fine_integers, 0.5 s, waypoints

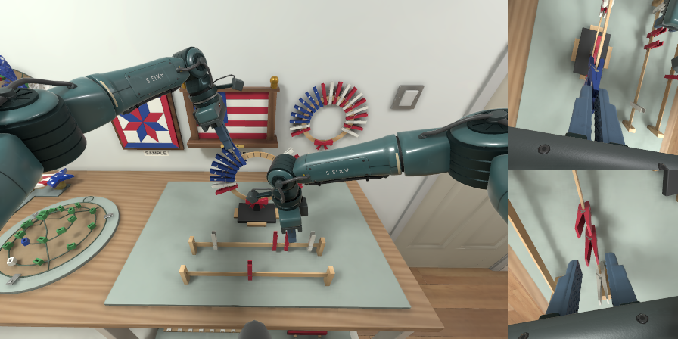R 469 -99 963, 0 -18 -98, 100 0 0, 28. L 622 73 1150, 0 -34 -94, -100 1 0, 6. Base. Camera 117 0 1435, 80 0 -60, 0 -100 0
46873,-9894,96263,21278,21247,-1876,2758,62243,7346,114995,20297,-20417,3543,561,0,0,0

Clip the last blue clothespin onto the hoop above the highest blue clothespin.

46933,-9907,96025,21427,21203,-1774,0,62250,7154,114661,20296,-20420,3559,2761,22,-3,2
